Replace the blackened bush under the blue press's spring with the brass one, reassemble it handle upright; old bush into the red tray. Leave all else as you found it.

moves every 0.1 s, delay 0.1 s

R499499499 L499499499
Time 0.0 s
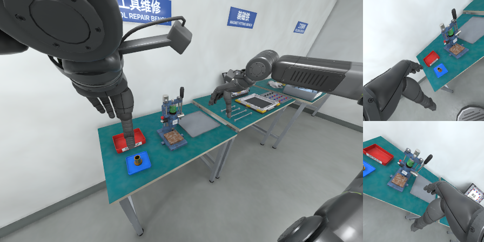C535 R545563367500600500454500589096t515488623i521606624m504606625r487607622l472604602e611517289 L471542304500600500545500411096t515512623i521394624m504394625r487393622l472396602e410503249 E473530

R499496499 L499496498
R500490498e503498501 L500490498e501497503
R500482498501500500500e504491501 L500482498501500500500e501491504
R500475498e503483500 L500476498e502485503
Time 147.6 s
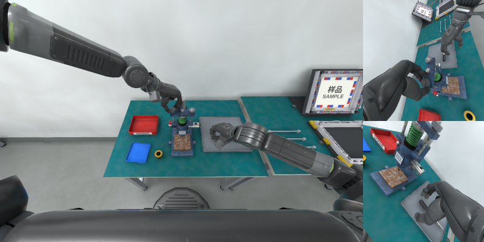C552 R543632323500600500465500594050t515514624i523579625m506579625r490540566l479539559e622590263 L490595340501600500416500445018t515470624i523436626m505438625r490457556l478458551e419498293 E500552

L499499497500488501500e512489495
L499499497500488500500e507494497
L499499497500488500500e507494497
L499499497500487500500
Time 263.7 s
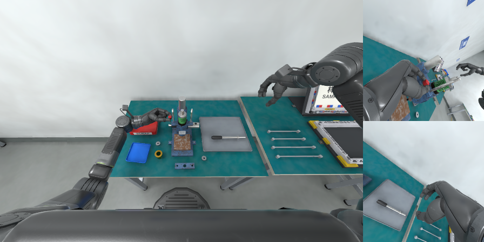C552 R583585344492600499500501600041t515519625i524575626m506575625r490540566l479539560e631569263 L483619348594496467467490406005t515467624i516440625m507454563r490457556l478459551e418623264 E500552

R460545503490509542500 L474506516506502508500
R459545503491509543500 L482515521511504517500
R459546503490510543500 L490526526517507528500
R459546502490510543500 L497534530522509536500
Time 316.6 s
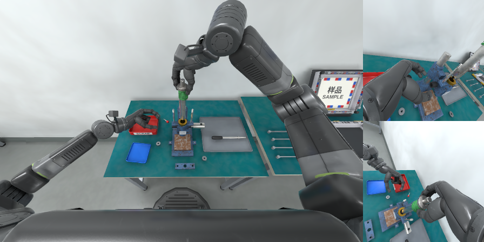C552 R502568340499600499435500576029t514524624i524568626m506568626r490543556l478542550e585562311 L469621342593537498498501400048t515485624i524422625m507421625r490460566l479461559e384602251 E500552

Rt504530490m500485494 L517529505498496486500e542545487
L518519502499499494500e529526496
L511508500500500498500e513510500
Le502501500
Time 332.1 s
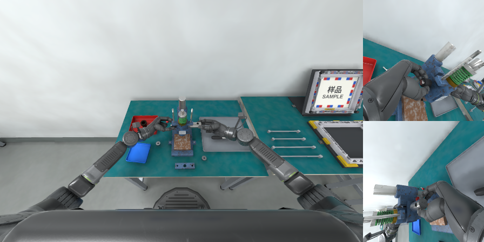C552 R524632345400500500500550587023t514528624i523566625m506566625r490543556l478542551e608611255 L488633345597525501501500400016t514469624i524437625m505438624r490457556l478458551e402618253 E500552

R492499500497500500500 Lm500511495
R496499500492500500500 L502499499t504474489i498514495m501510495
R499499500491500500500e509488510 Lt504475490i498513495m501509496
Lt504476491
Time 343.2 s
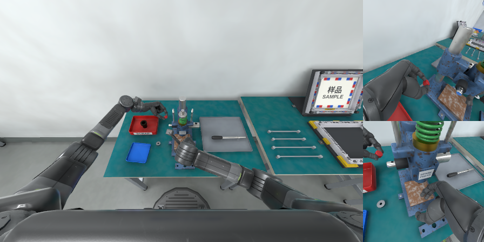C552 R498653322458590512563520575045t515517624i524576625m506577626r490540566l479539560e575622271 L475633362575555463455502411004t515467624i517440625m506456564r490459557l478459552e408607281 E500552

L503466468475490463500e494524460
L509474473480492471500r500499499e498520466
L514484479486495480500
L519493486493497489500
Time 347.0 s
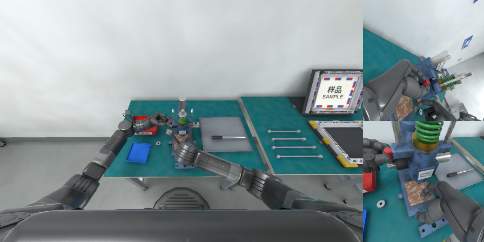C552 R498653322458590512563519575045t515517624i524576625m506577626r490540566l479539560e575622271 L484627346594496467467488406007t516468624i516438625m506455562r490457556l478458551e412619264 E500552

L500499500t500502500i499498500
Lt500506500i500494500m500500502r500501501l500501501
Li500494500r500500503
Lt499504500m500500505r500501504l501502505
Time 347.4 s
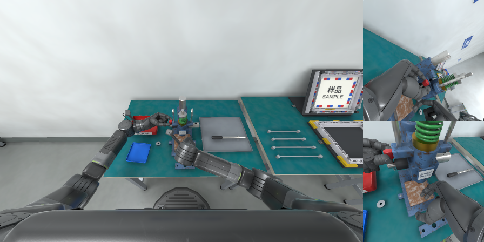C552 R498653322458590512563519575045t515517624i524576625m506577626r490540566l479539560e575622271 L484627346594496467467488406013t516473624i515434625m506455563r490457557l478459551e412619264 E500552

Lt499502500i500498500m500500506r500503505l501501504
Lm500500506r500502506l501502504
Lm500500503l500500504
Lm500500502r500499503l500500504
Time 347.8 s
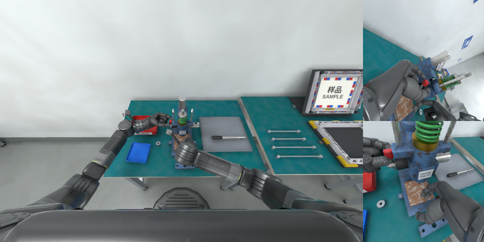C552 R498653322458590512563519575045t515517624i524576625m506577626r490540566l479539560e575622271 L484627346594496467467488406017t515475624i515431625m506455570r490460563l479461556e412619264 E500552

Lm500500502r500500502l500500502
hold
R502499497500498499500 L499499500m500500502
R507497485501488493500 L491499503
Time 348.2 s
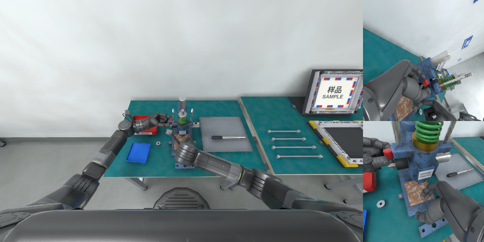C552 R498653322458590512563519575045t515517624i524576625m506577626r490540566l479539560e575622271 L484627346594496467467488406017t515475624i515431625m506456572r490460566l478461559e411619264 E500552

R513494472502477486500 L481500507m500500502
R517493465502471482500e526487507 L476500509
R516495466501470482500e524486509 L474499508m500501501
R511502473501471483500e517488509 L467492502
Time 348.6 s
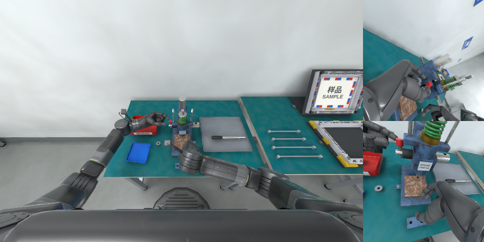C552 R504651310474597504539507592045t515517624i524576625m506577626r490540566l479539560e584618273 L476627349594495467467488406017t515475624i515431625m507456574r490460566l478461559e409617267 E500552

R505511480501473484500e510491509 L461486495500500502500
R498521490502476486500e502493510 L460482491504501509500
R494525497501480488500e496495510 L464482490508502518500
R495518500500488493500 L469484490513502530500
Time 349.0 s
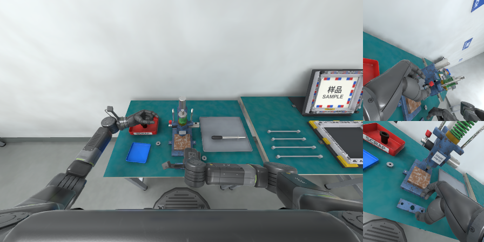C552 R506657304496600500503500600045t515517624i524576625m506577626r490540566l479539560e586614277 L461622347594505467467488406017t515475624i515431625m507457574r490460566l478461559e397611263 E500552

R498507500500495497500 L474486489517503540500
R501500500 L479488488519503545500
L480488487520503546500
L481489486520503546500
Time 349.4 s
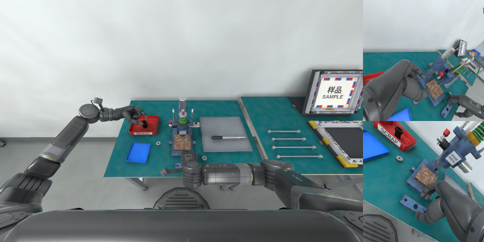C552 R505661304501600500496500600045t515517624i524576625m506577626r490540566l479539560e586614278 L449619343574562472470493405017t515475624i515431625m507457574r490460566l478461559e380593260 E500552

L482491486520504547500
L482493486520504547500
L484494487519503544500
L489495492512502529500
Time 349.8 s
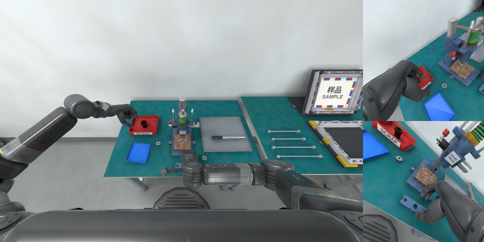C552 R505661304501600500496500600045t515517624i524576625m506577626r490540566l479539560e586614278 L439618338518598493468499405017t515475624i515431625m507457574r490460566l478461559e373581259 E500552

L496497498505501512500
hold
L501500501500500500500
hold
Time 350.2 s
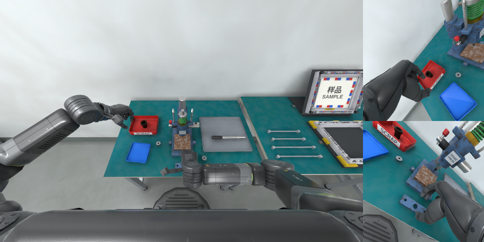C552 R505660304501600500496500600045t515517624i524576625m506577626r490540566l479539560e586614278 L436617337500600500467500406017t515475624i515431625m507457574r490460566l478461559e373581260 E500552

hold
L502499500
L502499500
L502499500
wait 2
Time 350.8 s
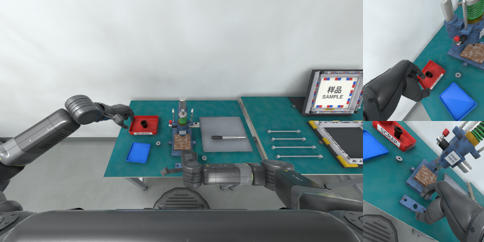C552 R505660304500600500496500600045t515517624i524576625m506577626r490540566l479539560e586614278 L437617337500600500467500406017t515475624i515431625m507457574r490460566l478461559e373581260 E500552

R501507500
R501514500
R501518499500501500500
R501517499
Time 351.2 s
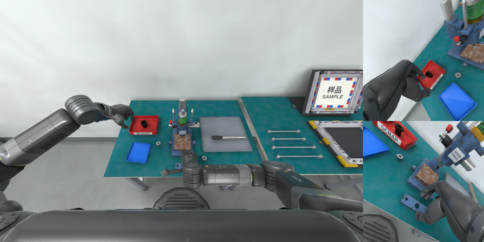C552 R505665304501600500496500600045t515517624i524576625m506577626r490540566l479539560e586615276 L437617337500600500467500406017t515475624i515431625m507457574r490460566l478461559e373581260 E500552

R501517499500501501500
R502516500500501501500
R502511500
hold
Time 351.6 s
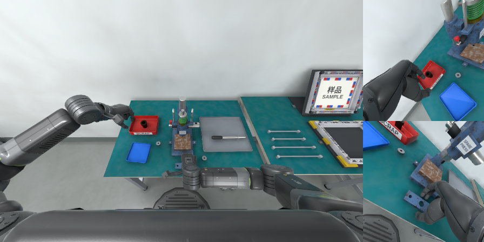C552 R505672304500600500497500600045t515517624i524576625m506576625r490540566l479539560e586617274 L437617337500600500467500406017t515475624i515431625m507457574r490460566l478461559e373581260 E500552

hold
Rt500503500i500497500m500497500
Rt500509500i500492500m500492500
Rt500512500i500488500m500488500
Rt500512500m500489500
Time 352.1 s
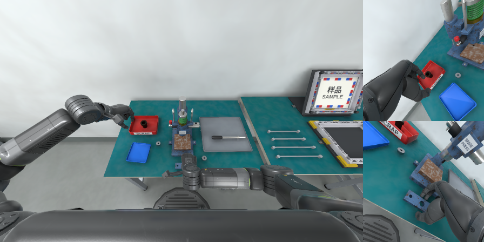C552 R505671304500600500497500600038t514519625i524571625m506572625r490540566l479539560e586617274 L437617337500600500467500406017t515475624i515431625m507457574r490460566l478461559e373581260 E500552

Rt502519495i499492498m500493497r500500498l500500499
Rt504536485i497485494m500486492r500500497l501500497
R502499500t507547476i497479491m499481489r500500497
R501488501t507546476i497478491m499480490r500500497l501501497e500496506
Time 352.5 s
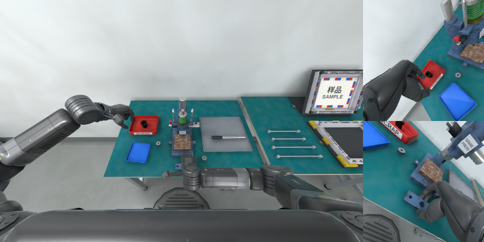C552 R505672303500600500497500600026t515526624i523567625m506567624r490540564l479539558e586617274 L437617337500600500467500406017t515475624i515431625m507457574r490460566l478461559e373581260 E500552

R501475501t507545475i497476490m499478489r500500497l501501497
R500467501r500500497
R501468500t505541478i498477491m500480490r500500497l500500498
R501478500t504539481i499478492m500481491r500500497l500500498
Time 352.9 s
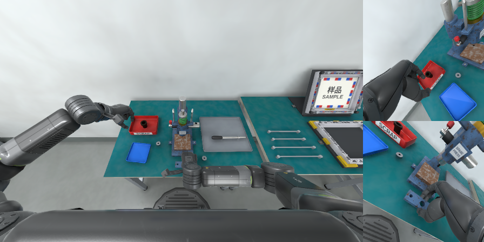C552 R505662304500600500497500600025t516528623i522568625m506567624r490540561l479540555e586615277 L437617337500600500467500406017t515475624i515431625m507457574r490460566l478461559e373581260 E500552

Rt504538482i499479492m499482491l500500498
Rt504536483i498480493m498482492r500501498l500501498
Rt504535484i497481493m499483492
Rr499501499
